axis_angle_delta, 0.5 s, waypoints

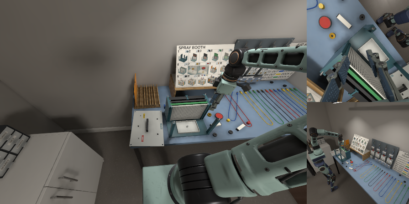R 387 -247 238, 0 1 -100, -90 44 0, 46. Base. Head -5 49. Camera -2 129 728, 66 -5 -75, -8 -100 0

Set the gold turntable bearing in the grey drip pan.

position: 5.0 -8.0 1.7; rotation: -0.03 0.01 -1.00 18.4
base: 0.0 0.0 0.0
head: 0.2 -0.1
